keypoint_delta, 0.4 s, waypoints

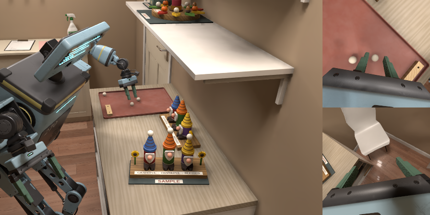R -312 653 689, 50 82 -28, -48 0 -88, 110. L -139 852 1700, 29 91 -30, -70 -1 -71, 41. Base. Camera 920, 2 48 88, 100 -5 0

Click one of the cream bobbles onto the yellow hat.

R500500500 L498544501 B500500500
